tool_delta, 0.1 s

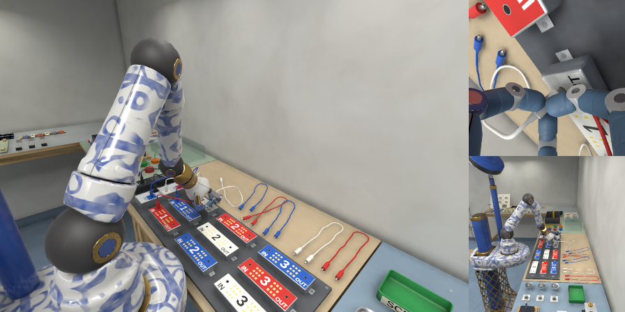R -73 488 734, 46 80 39, -85 29 43, 6, tips 0 -11 134, 7 4 129, -12 8 133. Base. Camera 538, 1 37 93, 100 -1 0

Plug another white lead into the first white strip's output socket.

R501501501500500500494t500508495i497499499m509494494 B500500500
